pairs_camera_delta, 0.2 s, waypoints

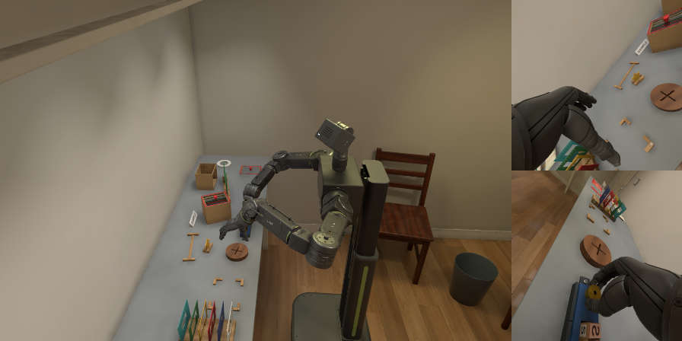R -53 303 1823, -1 86 51, -47 45 -76, 20, tips 12 23 104, 20 55 105, 5 56 105, -8 36 47, -18 35 43. L -84 270 1428, 2 86 50, 96 13 -26, 81, tips 13 10 103, 18 -89 104, 3 -90 105, -11 -90 102, -24 -88 86. Base. Camera 2079, -2 -86 -50

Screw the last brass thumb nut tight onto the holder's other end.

R: position x=+0 y=+1 z=+0 rotation rx=+0.2 ry=+0.3 rz=+0.1 grip=-15 thumb thumb_x=+2 thumb_y=+9 thumb_z=-2 index index_x=-1 index_y=-4 index_z=-1 middle middle_x=+0 middle_y=-5 middle_z=-2 ring ring_x=+0 ring_y=+0 ring_z=+0 little little_x=+0 little_y=+0 little_z=+0 | L: position x=+0 y=+0 z=+0 rotation rx=-0.1 ry=+0.0 rz=+0.1 | base forward=+0 left=+0 turn_left=+0.0
